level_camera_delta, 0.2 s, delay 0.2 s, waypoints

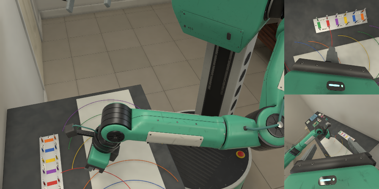R -149 383 772, -9 50 -86, -93 27 25, 110. L -144 707 464, -41 91 4, 11 1 99, 0. Camera 1621, 0 68 73, 100 0 0

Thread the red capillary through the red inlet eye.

R500500500500500500500 L502530504500500500500
